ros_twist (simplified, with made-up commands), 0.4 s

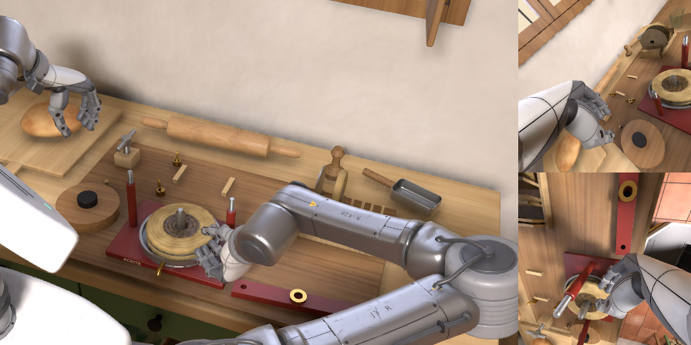R 520 -75 100, 49 83 -25, -9 -24 -97, 19, tips 16 35 134, 25 69 135, 6 71 136, -11 66 132. L 589 235 224, 0 0 -100, -90 43 0, 30, tips 15 -28 134, 25 -74 135, 6 -74 135, -11 -74 131. Base. Camera -257 -379 929, 75 21 -62, 33 -94 7

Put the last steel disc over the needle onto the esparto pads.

right_twist: {linear: {x: 0.006, y: -0.003, z: 0.211}, angular: {x: -0.70, y: 0.19, z: 0.23}}
right_gripper: {position: 0.014}
right_thumb: {thumb_x: -0.001, thumb_y: -0.004, thumb_z: 0.002}
right_index: {index_x: 0.000, index_y: -0.003, index_z: 0.000}
right_middle: {middle_x: 0.000, middle_y: -0.005, middle_z: 0.000}
right_ring: {ring_x: 0.000, ring_y: 0.000, ring_z: 0.000}
left_twist: {linear: {x: 0.000, y: 0.000, z: 0.000}, angular: {x: 0.00, y: 0.00, z: 0.00}}
left_gripper: {position: 0.030}
left_thumb: {thumb_x: 0.000, thumb_y: 0.000, thumb_z: 0.000}
left_index: {index_x: 0.000, index_y: 0.000, index_z: 0.000}
left_middle: {middle_x: 0.000, middle_y: 0.000, middle_z: 0.000}
left_ring: {ring_x: 0.000, ring_y: 0.000, ring_z: 0.000}
cmd_vel: {linear: {x: 0.000, y: 0.000}, angular: {z: 0.000}}
